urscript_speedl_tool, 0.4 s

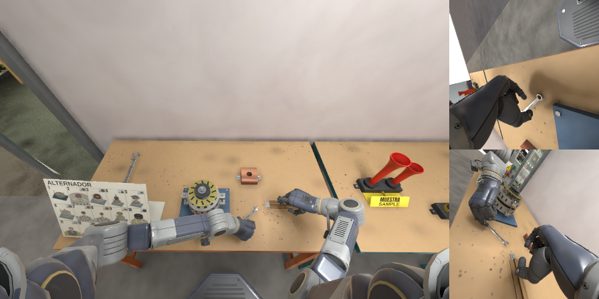R 251 729 296, -29 94 18, -80 -34 49, 13, tips 17 27 106, 18 67 108, 7 43 74, -10 40 66, -21 39 59. L 78 799 255, 16 73 67, -71 -39 59, 14, tips 15 -26 124, 15 -68 125, 6 -43 74, -10 -41 64, -22 -39 59. Base. Head 0 50. Camera 837, 0 77 64, 100 0 0

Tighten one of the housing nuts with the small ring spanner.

speedl(in_tool([0.000, 0.000, 0.000, 0.00, 0.00, 0.00]), a=5) # right
rq_move(221) # right
set_thumb([0.000, 0.000, 0.000]) # right
set_index([0.000, 0.000, 0.000]) # right
set_middle([0.000, 0.000, 0.000]) # right
set_ring([0.000, 0.000, 0.000]) # right
set_little([0.000, 0.000, 0.000]) # right
speedl(in_tool([-0.020, 0.014, -0.026, 0.00, 0.00, 0.00]), a=5) # left
rq_move(218) # left
set_thumb([0.000, 0.000, 0.000]) # left
set_index([0.000, 0.000, 0.000]) # left
set_middle([0.000, 0.000, 0.000]) # left
set_ring([0.000, 0.000, 0.000]) # left
set_little([0.000, 0.000, 0.000]) # left
set_base([0.000, 0.000, 0.000])
set_head([0.00, 0.00])
